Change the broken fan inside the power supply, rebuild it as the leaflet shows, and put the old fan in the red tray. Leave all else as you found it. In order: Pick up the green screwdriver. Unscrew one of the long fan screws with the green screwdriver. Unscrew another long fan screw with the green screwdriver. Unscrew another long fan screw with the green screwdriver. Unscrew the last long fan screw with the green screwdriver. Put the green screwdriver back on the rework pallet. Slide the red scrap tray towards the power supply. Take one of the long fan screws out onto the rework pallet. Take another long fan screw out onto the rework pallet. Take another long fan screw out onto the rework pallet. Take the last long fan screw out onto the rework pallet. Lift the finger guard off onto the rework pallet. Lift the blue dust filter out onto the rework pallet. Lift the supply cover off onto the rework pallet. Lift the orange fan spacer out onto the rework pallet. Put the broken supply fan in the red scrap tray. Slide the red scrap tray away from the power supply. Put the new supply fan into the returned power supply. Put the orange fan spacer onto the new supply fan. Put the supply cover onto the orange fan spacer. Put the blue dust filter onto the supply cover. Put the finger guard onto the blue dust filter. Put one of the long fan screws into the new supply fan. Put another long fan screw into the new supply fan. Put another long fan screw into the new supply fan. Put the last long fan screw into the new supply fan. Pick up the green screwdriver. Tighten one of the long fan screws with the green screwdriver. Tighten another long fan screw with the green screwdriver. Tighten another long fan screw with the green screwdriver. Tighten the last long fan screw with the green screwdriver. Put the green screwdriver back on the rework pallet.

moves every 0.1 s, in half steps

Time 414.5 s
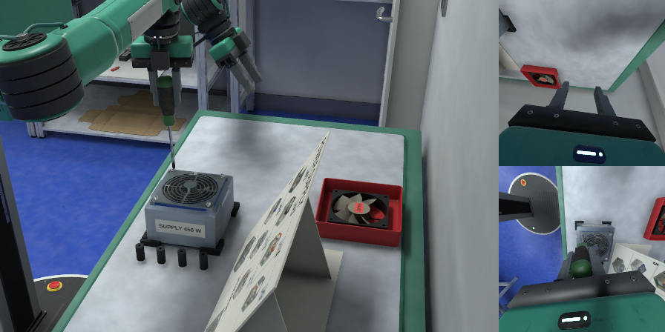C531 R461632534501600500600499509029e431579446 L505647591555582483530500595050e469593693

R495500498499394502500
R496498498500392500500e501514498
R495500496498394499500
R495498496498394499500
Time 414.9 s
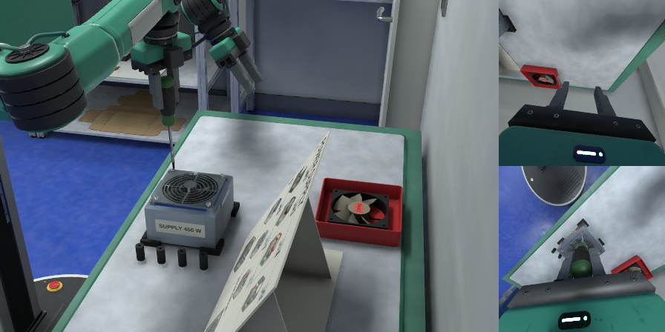C531 R460632534500600500569500572029e431583446 L505647591555582483530500595050e469593693

R496498498500394500500
R497498497500392500500e499512497
R497498497498394499500
R499498497498392499500
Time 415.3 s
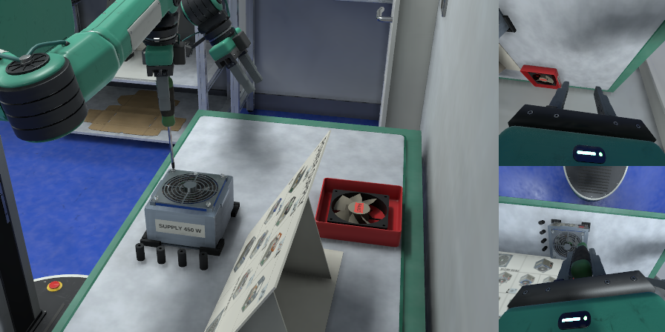C531 R460632533500600500485500599029e431586445 L505647591555582483530500595050e469593693

R499500497498400499500
R499504497498440499500
R498508499498486499500
R497508501500542500500
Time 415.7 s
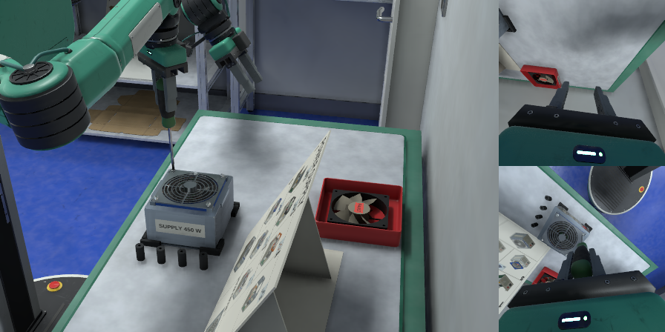C531 R460633533500600500442500582029e431589445 L505647591555582483530500595050e469593693

R497506501500586500500e500492500
R499504502500604500500
R499502502500610500500
R500504500501610498500e498490499
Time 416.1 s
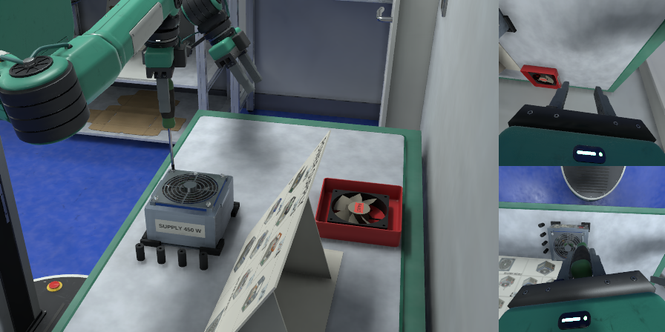C531 R460633533500600500511500599029e431587446 L505647591555582483530500595050e469593693

R500504500501608498500
R498504499501608498500e497486501
R500504500499610497500
R500504500498610499500
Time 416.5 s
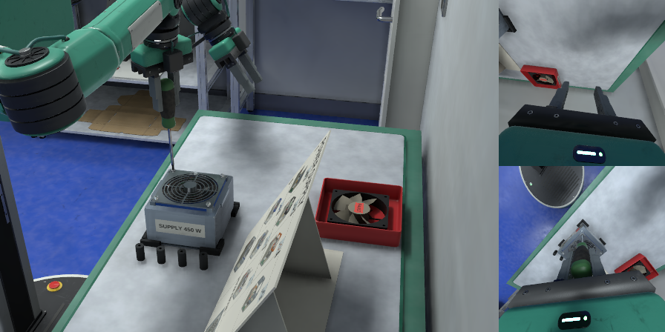C531 R460633534500600500573500568029e431583446 L505647591555582483530500595050e469593693

R500504500500608500500
R499504497500610500500e497482501
R499504497498610499500
R499504497498610499500
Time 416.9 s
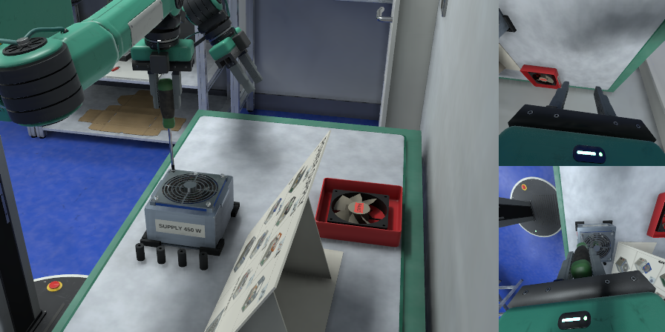C531 R461633534500600501598500482029e430580446 L505647591555582483530500595050e469593693

R499504497498608499500
R499504497500608500500
R499504497500610500500e500486504
R499504497500610500500
